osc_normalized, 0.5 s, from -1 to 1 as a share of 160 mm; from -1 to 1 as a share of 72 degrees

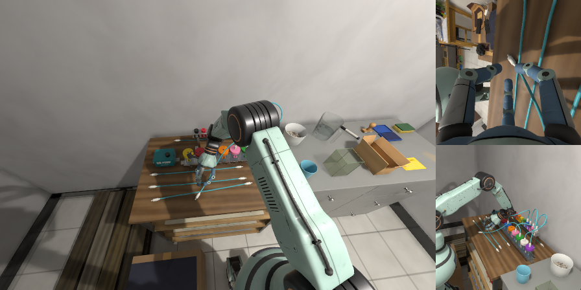R 389 249 869, -62 36 -69, 60 -35 -72, 27, tips 0 -21 147, 19 11 147, -19 11 147. Base. Head -6 50. Camera 47 202 1552, 64 -7 -77, -11 -99 0

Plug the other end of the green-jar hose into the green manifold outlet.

[-0.120, 0.051, -0.151, -0.001, -0.005, -0.070, 1.00, 0.000, 0.104, -0.043, -0.127, -0.073, -0.062, 0.130, -0.074, -0.062, 0.000, 0.000, 0.000, 0.000, 0.000]
